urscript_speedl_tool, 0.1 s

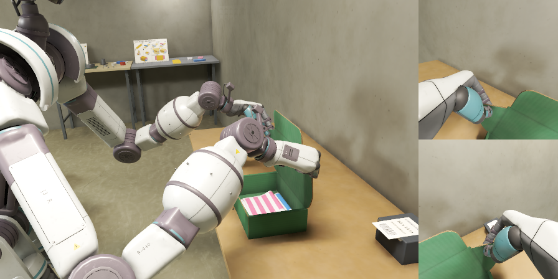R 249 436 872, 35 70 62, 87 1 -50, 0, tips 22 52 152, 29 67 155, 9 55 79. L 194 438 1200, 53 70 -48, -67 1 -74, 0, tips 19 -52 152, 25 -68 154, 9 -55 79. Base. Camera 666, -2 36 93, 100 5 0

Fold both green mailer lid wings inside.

speedl(in_tool([-0.003, -0.040, -0.005, -0.47, -0.02, 0.47]), a=5) # right
rq_move(255) # right
set_thumb([0.011, 0.005, -0.002]) # right
set_index([0.000, 0.000, 0.000]) # right
set_middle([0.000, 0.000, 0.000]) # right
speedl(in_tool([-0.004, 0.038, 0.002, 0.45, 0.00, -0.48]), a=5) # left
rq_move(255) # left
set_thumb([0.000, 0.000, 0.000]) # left
set_index([0.000, 0.000, 0.000]) # left
set_middle([0.000, 0.000, 0.000]) # left
set_base([0.000, 0.000, 0.00])
